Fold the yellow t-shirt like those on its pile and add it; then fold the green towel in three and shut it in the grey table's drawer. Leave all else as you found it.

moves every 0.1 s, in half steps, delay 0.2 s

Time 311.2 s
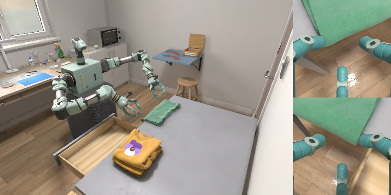C530 R479665489578562493462539416054t500465646i530517647m470517647e371640460 L519665544533561429435461435054t500535646i531482647m469483647e484618655

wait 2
R503508503t500496500i503502500m496502500 L498510495t500504501i503498500m497498500
R508520506i504502500 L499520491498500499500i504498500m496498500
R514530508499500497500t500493500i506503500m494503500 L500530485t500507500i506497500m494496500
R517530505t500497500i503502500m497502500 L503528484496500498500t500503500i503498500m497498500
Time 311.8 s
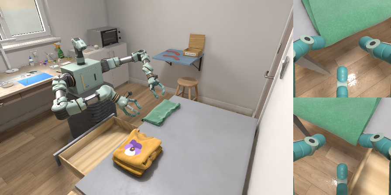C530 R480665488579561493462539416055t500464647i531518647m469518647e371641460 L518666544534561429435461435055t500536646i531482647m469482647e484618655

R520524504500500496500t500493500i506504500m494504500 L504524480t500507500i506496500m494496500
R523520503t500496500i504502500m497502500 L507520479496500498500t500503500i503498500m497498500
R524514504500500496500t500492500i507504500m493504500 L507514477t500508500i507496500m493496500
R525510502 L508510475496500498500
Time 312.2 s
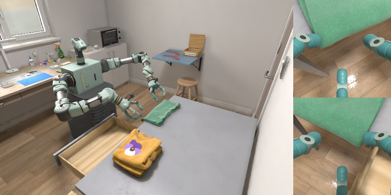C530 R483671489579560493462540416068t500458647i536521647m464521647e374645462 L519671541534560428434460436068t500542647i536479647m464479647e486622652

R530504502 L512504472
R533498499i502501500 L515500469
R538496497 L517496466
R542496494 L518496462
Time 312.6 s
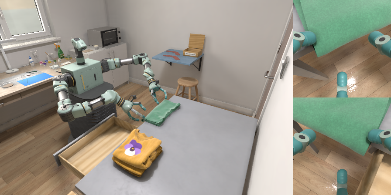C530 R487673490580559493463540416082t500451647i542524647m458525647e377647464 L521673537534559427434459437082t500550647i543476647m457475647e487624648

R548496490 L521496459
R548496490 L522496457
R534498492 L515496469
hold
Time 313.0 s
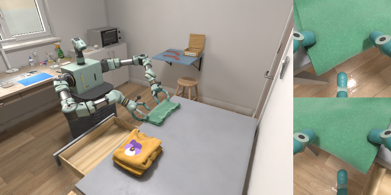C530 R495673489580559493463540416083t500450647i543525647m457525647e383647467 L525673531534559427434459437083t500550647i543475647m457475647e488624641

L499496497
hold
hold
hold
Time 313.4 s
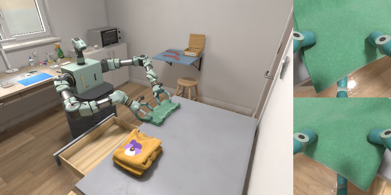C530 R500673488580559493463540416083t500450647i543525647m457525647e386647469 L527673527534559427434459437083t500550647i543475647m457475647e488624637

hold
R496496498 L496498498
hold
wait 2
L498494499
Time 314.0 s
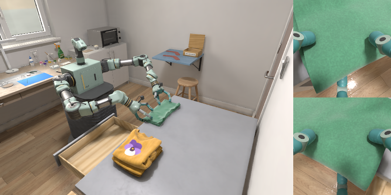C530 R499673488580559493463540416083t500450647i543525647m457525647e386647469 L527673527534559427434459437083t500550647i543475647m457475647e488625637

R497494501t500504500i496498500m504498500 Lt500496500i496502500m504502500
R497492501t500505500m504497500 L498490499t500495500
R497490501t500509500i493496500m507495500 Lt500492500i493504500m507504500
R498490499t500503500i496498500m504497500 L496490500t500497499i496502499m504502499
Rt500510498i487492497m513493497 L496492500t500490498i487508497m513508497
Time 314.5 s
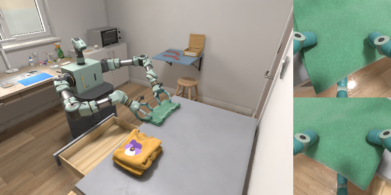C530 R499673488580559493463540416078t500453647i541524647m460523647e386646469 L527673526534559427434459437078t500547647i541476647m459476647e488624636

R498492499t500506500i495497500m506497500 L496492500t500493500i495503500m505503500
R497492501t500511500i490494500m506497500 L497492501t500489501i491505501m509505501e499492493
Rt500510501i492495501m508495501 Lt500490501i492505501m508505501
R497494501t500502500i497498500m504498500 Lt500497499i496502499m503502499
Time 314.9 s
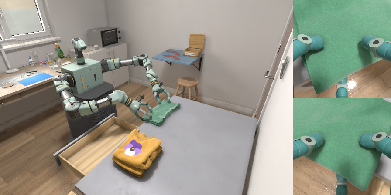C530 R499672488580559493463540416059t500461646i532518646m468518646e386646469 L527672526534559427434459437059t500539646i532482645m468481645e488624637

Rt500510497i486492495m516491495 Lt500488496i485509495m514508495
Rt500504500i497499500m503498500 Lt500498500i499501500m501501500
R497496501t500506499i493496498m506497498 Lt500494499i493504498m507504498
Rt500513495i485491493m515492493 L498494499t500495499i495503498m506503498
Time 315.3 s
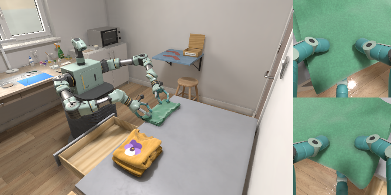C530 R499671488580559493463540416039t500471646i523513646m477513646e386645469 L527672526534559427434459437039t500528645i523487645m476486645e488622636

R497496501t500523489i473484483m527485483 Li494503498m506503498
Rt500521490i476486484m525486484 Lt500498500i499501500m503501500
Rt500515493i480491488m521489487 Li500500501m503501500
Rt500513494i482492490m519491489 L498496499t500500501m504501500
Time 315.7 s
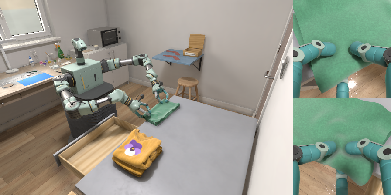C530 R499671488580559493463540416011t500485642i511504640m487506641e386645469 L527671526534559427434459437024t500521644i516491643m480490644e488622636

Rt500514493i480491488m521490487 Lt500499500i499500500
Rt500515492i479490487m522489486 Lm505501499
Rt500516491m523489485 Lt500498500i498501500
Ri479490486
Ri478490485 Lm505501499
Rm523488484 Lt500499500i499501500m506502499
Lt500499500i499501500
hold
Lt500498500i498501500
Rt500517491 Lm506502499
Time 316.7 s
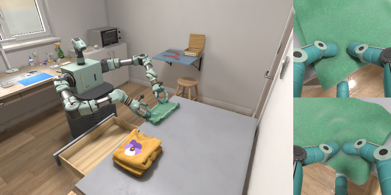C530 R499671488580559493463540416008t500487643i510503641m488505642e386645469 L527671527534559427434459437019t500517645i513493644m481491645e488622636

hold
Li498501499m507503498
R498496499m524488484 L499494497t500498500
R498492499t500517490 L497490497
R497488501 L497488497m508502498
R497486501i477489484m524488483 L496486498m508502498
R495488502 L496488500t500498499i498501500m506502498
R496488500 L495488502t500497499i496502499m506503498
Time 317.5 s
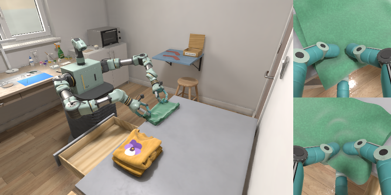C530 R499670488580559493463540416008t500488643i510504642m488505643e386645469 L527670527534559427434459437014t500515645i511494643m484492645e488622637

R496490500 L495490502t500496498i495502498m507503497
R497490501 L497492501t500495498i494503497m508504497
R497492501 L497492501t500494498i493503497m509504496
R497490501 L497490501i492503497m510504496
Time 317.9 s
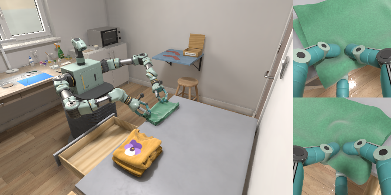C530 R499669488580559493463540416008t500488643i510504642m488505643e386644469 L527669526534559427434459437011t500514645i511495644m487494644e487621637

R497490501 L497488501t500493497i491503496m511505495
R498486499 L497486501t500492496i491504495m513506494
R498482499 L497482501i491504495
R498478499 L498480499
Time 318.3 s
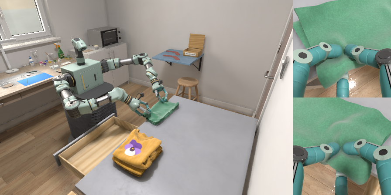C530 R499668488580559493463540416008t500488643i510504642m488505643e386643469 L527668527534559427434459437008t500513645i509496643m487494645e487620637

R498474499 L498476499t500492496
R498472499 L498472499
R498476499 L498474499
R497484501
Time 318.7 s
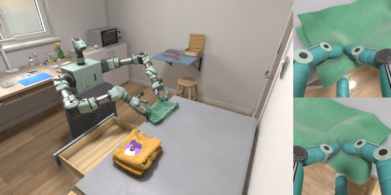C530 R499665488580559493463540416008t500488643i510504642m488505643e386641469 L527665526534559427434459437008t500513645i509497643m488494645e487619637

hold
hold
hold
hold
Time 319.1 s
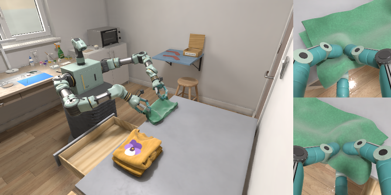C530 R499662488580559493463540416008t500488643i510504642m488505643e386640469 L527662526534559427434459437007t500513645i509497643m488494645e487618637

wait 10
R499474497 L501474498
R502452494 L503452497
R503432493 L504434495
R501434492 L502434496
R497440492 L500440496
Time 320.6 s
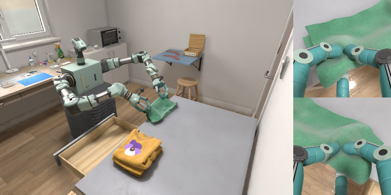C530 R500658487580559493463540416008t500488643i510504642m488505643e387638469 L528658526534559426434459437007t500513645i509497643m488494645e486616636

R495448491 L499446497
R493458491 L497456497
R491464490 L494466498
R486476492 L490476498
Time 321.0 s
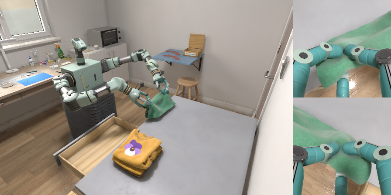C530 R500648486580559493463540416008t500487643i510504642m488505643e387631469 L528649525534559427434459437007t500513645i509497643m487495645e485611636

R479482493 L483482499t500489494i488505493m516507491
R467486495 L470488500t500487493i485506491m519509489
R454488496 L458490502t500484491i483508488m522510486e494482504
R440490499 L444490505t500482490i480509486m524512484
